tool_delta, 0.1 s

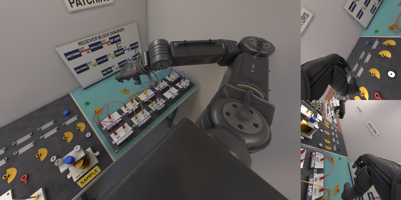R -94 341 347, -16 95 26, -99 -17 2, 29, tips 13 11 91, 13 68 92, 5 37 63, -9 34 55, -18 33 50. L -513 390 62, -15 99 -7, 45 1 -89, 12, tips 14 -22 90, 14 -57 92, 5 -36 62, -8 -34 55, -18 -33 49. Base. Head -42 53. Camera 1444, 0 80 60, 100 0 0

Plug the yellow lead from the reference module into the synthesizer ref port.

done
